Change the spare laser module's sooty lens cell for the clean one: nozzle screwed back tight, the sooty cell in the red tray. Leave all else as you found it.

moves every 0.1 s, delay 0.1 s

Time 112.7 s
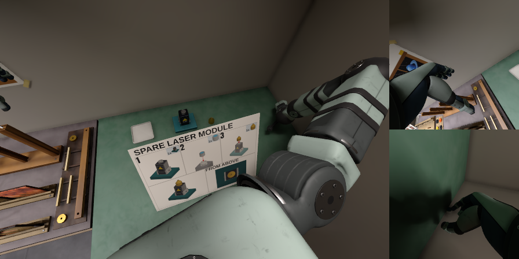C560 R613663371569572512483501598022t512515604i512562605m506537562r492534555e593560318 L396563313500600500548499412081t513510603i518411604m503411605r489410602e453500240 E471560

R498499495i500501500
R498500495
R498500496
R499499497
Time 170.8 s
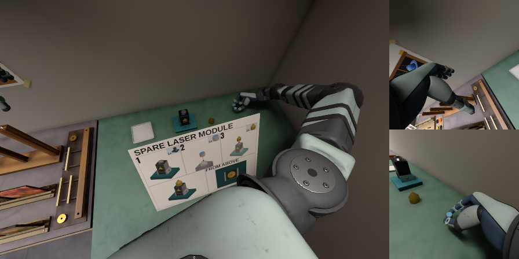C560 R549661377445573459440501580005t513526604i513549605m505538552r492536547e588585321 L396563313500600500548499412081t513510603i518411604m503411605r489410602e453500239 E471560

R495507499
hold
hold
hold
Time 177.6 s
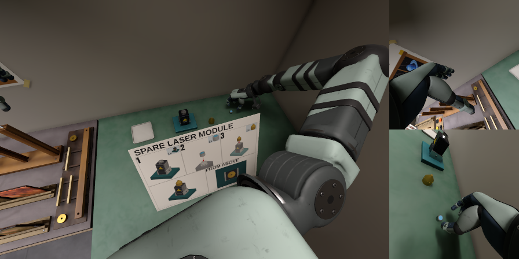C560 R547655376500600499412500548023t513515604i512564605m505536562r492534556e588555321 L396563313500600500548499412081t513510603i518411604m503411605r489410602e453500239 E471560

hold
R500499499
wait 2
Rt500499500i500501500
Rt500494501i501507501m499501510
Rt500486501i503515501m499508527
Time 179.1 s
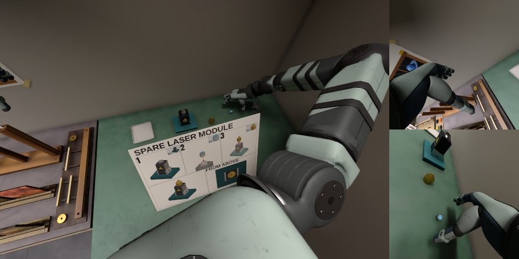C560 R547655376500600500412500548081t513489603i520589604m506590605r492534556e588555321 L396563313500600500548499412081t513510603i518411604m503411605r489410602e453500239 E471560

hold
Rt500509502i500497501m500496500
Rt500513502i500493501m500493500
Rt500515501i500490501m500490500
Rt500512500i500490500m500489500
Rt500510500i500490500m500489500
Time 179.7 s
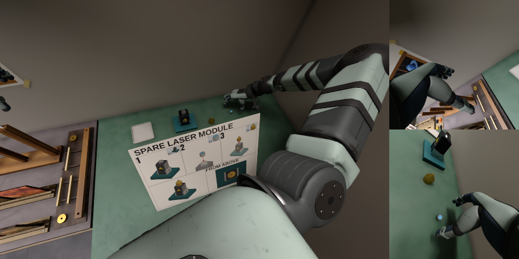C560 R547655376500600500412500548066t513503605i520580606m505582605r492534556e588555321 L396563313500600500548499412081t513510603i518411604m503411605r489410602e453500239 E471560

Rt499510500i500490500m500489500
Rt500510500i500489500m500489500
Rt500507500i500489500m500489500
Ri500489500m500489500
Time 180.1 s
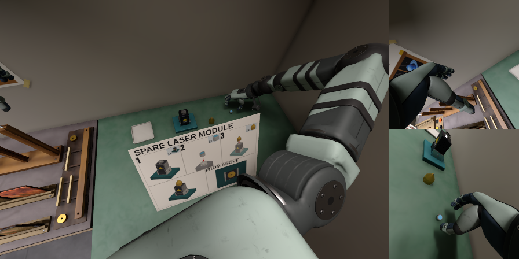C560 R547655376500600500412500548040t513515605i520567605m505568606r492534556e588555321 L396563313500600500548499412081t513510603i518411604m503411605r489410602e453500239 E471560

Rt500503500i500495500m500495500
Rt500503500i500495500m500495500
Rt500504500m500497500
Rt500502499m500498499
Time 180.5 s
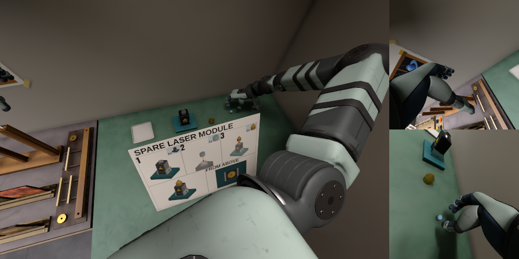C560 R547655376500600500412500548026t513520605i520558606m505558606r492534556e588555321 L396563313500600500548499412081t513510603i518411604m503411605r489410602e453500239 E471560

Rt500507499i500496499m500496499r500500499
R499504499t500501500i500499500m500499500r499500500
R498513499t500504500i500498500m500498500r500500499
R498518499t500498500i500501500m500501500r500500501
R498517499t500499500m500501500
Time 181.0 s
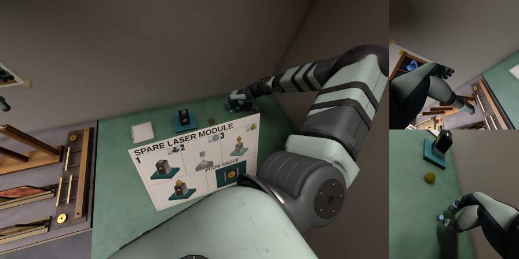C560 R547659376500600500412500548020t513523604i520556605m505556605r491534555e586558324 L396563313500600500548500412081t513510603i518411604m503411605r489410602e453500240 E471560

R499514499
R500511498
R500507498
hold
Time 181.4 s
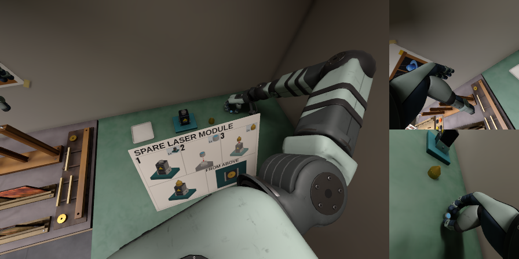C560 R547665376500600500412500548022t513522604i520557605m505557605r491534556e585561325 L396563313500600500548499412081t513510603i518411604m503411605r489410602e453500239 E471560

hold
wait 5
Rt500503500i500497500m500497500
Rt500504500i500496500m500496500
Rt500504500i500496500m500495500
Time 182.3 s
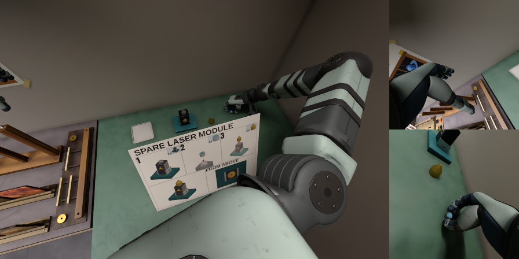C560 R547665376500600500412500548018t513524604i520555605m505555605r491534556e584562325 L396563313500600500548499412081t513510603i518411604m503411605r489410602e453500239 E471560

Rt500504500i500496500m500495500
Rt500503500i500496500m500495500
Rt500503500i500496500m500495500
Rt500499500i500495500m500501500
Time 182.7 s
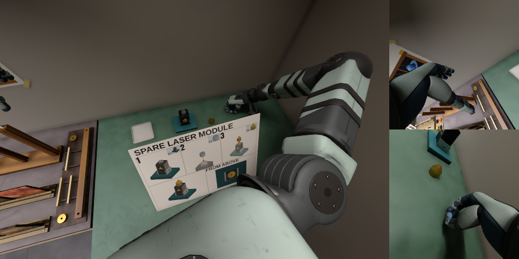C560 R547665376500600500412500548012t513526605i520551605m505550606r491534556e585562325 L396563313500600500548499412081t513510603i518411604m503411605r489410602e453500239 E471560

Rt500505499i500499500m500498499r500500499
Rt501511497i499497499m500496498r500500497
Rt501514496i499497498m499494498
R500498499t501510497m499496498
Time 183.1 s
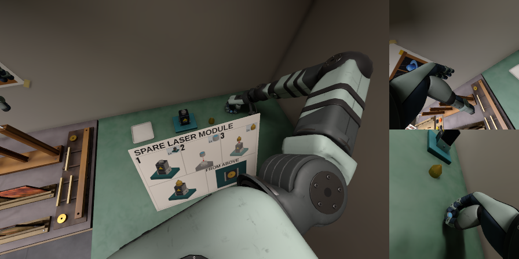C560 R547665376500600500412500548010t513528604i520550606m505550605r491534554e585562325 L396563313500600500548499412081t513510603i518411604m503411605r489410602e453500239 E471560

R500497499t501510497i499495498m500494498r500500498
R499494498i499494498m500494498r500500498
R499492498r500500498
R500493499r500500498
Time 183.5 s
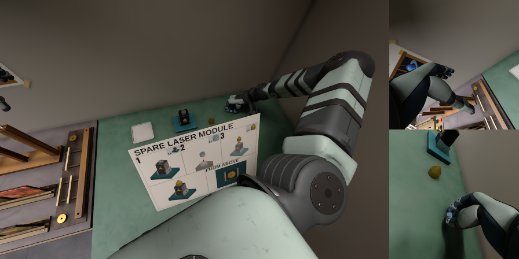C560 R547663376500600500412500548009t513528604i520550605m505550605r491534551e585560325 L396563313500600499548499412081t513510603i518411604m503411605r489410602e453500239 E471560

Ri499494498r500500498
Rt501511496r500500498
Rm500494497r500501498
Rr500501498
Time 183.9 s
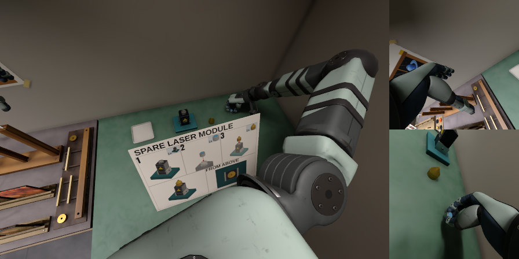C560 R547663376500600500412500548009t513528604i520550605m505550605r491534549e585560325 L396563313500600500548499412081t513510603i518411604m503411605r489410602e453500239 E471560

Ri499493498
Rt500512496r500501499
R497492498500498500500r500501499
R492482497500494500500t501513496m500494497r500501499e501491498
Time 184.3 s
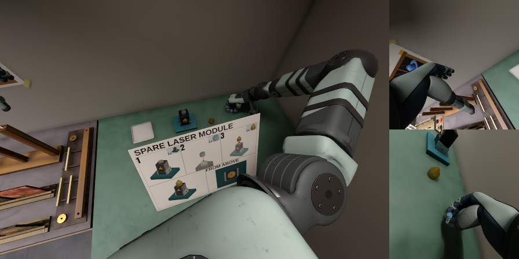C560 R547663376500600500412500548009t513528604i520549605m505549605r491535548e585560325 L396563313500600500548499412081t513510603i518411604m503411605r489410602e453500239 E471560

R481477494500492500500
R467478491500490500500m499493497
R458482489500489500500t501514496m499493497
R455484488500489500500
